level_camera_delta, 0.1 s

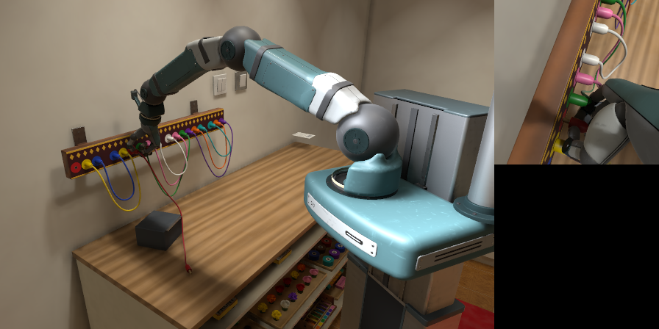R -371 404 1115, -73 67 -14, 52 67 54, 2, tips 18 34 106, 18 58 108, 7 45 63. Base. Camera 1506, 0 37 93, 100 0 0

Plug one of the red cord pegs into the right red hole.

R495499505500500500498t503524483i506476482m500500500 B500500500
